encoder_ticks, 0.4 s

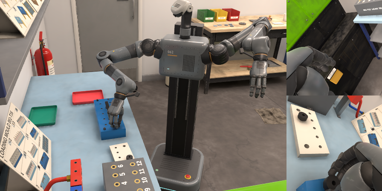R joints 31 73 -48 123 34 -67 72, 561 -252 82, 1 0 -100, 99 -15 1, 24, tips 16 26 123, 25 66 124, 6 66 124, -14 43 56. L joints 62 142 -51 138 112 -49 28, 423 405 330, -1 0 -100, -100 -7 1, 96, tips 17 13 122, 29 -106 123, 6 -107 125, -18 -107 121. Torso joints 642. Base. Camera 1756 254 928, -85 -26 -46, -29 96 1
2396,2878,1502,3450,2431,1281,2870,24,16,26,123,25,66,124,6,66,124,-14,43,56,2749,3666,1468,3618,3320,1487,2366,96,17,13,122,29,-106,123,6,-107,125,-18,-107,121,642,0,0,2048

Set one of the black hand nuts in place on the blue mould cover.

2463,2711,1472,3384,2363,911,3228,9,17,38,121,25,60,123,6,61,122,-13,43,56,2752,3666,1473,3616,3323,1482,2366,96,17,13,122,29,-106,123,6,-107,125,-18,-107,121,640,0,0,2048
